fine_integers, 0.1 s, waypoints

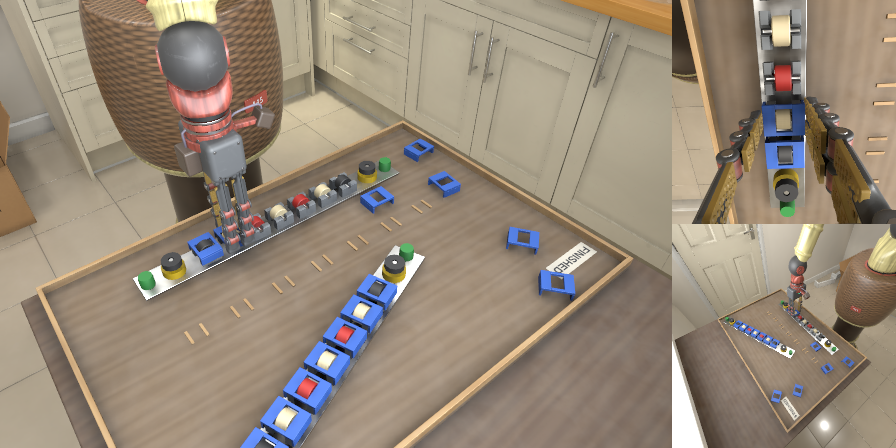R 426 -282 49, -1 1 -100, 97 -23 -1, 44. Base. Camera 940 -641 599, -48 57 -67, 78 63 -2
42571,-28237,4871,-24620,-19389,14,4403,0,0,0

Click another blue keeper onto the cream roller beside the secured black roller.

42538,-28265,5166,-24459,-19563,-42,5320,43,2,-1
